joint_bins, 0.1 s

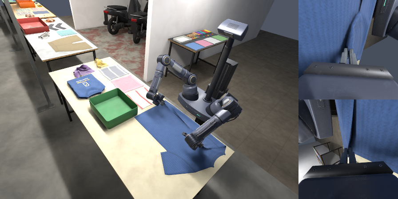R joints 14 48 7 97 -23 85 -74, 322 -251 41, -74 0 -67, 67 0 -74, 4. L joints 10 57 7 72 -23 98 -79, 430 251 49, -70 1 -71, -71 1 70, 5. Torso joints 485. Base. Camera 1239 508 1045, -53 -55 -64, -76 64 8

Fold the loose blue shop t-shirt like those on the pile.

128 128 128 128 128 128 128 0 128 128 128 128 128 128 128 16 128 128 128 128
